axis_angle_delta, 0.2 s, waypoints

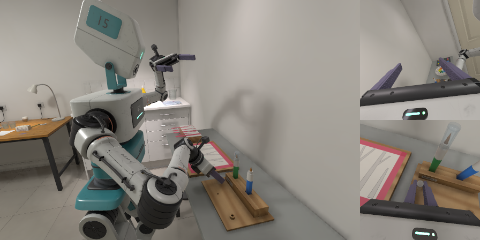R 498 -60 883, 62 25 -75, 37 -93 0, 21. L 344 116 1392, 59 -80 -7, -77 -54 -35, 128. Base. Camera 343 -720 1374, -2 95 -30, 100 1 -4

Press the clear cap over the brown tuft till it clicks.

right position: 0.0 0.0 0.0; rotation: 0.23 0.75 -0.62 0.1; gripper: 0.0
left position: 0.0 0.0 0.0
base: 0.0 0.0 0.0
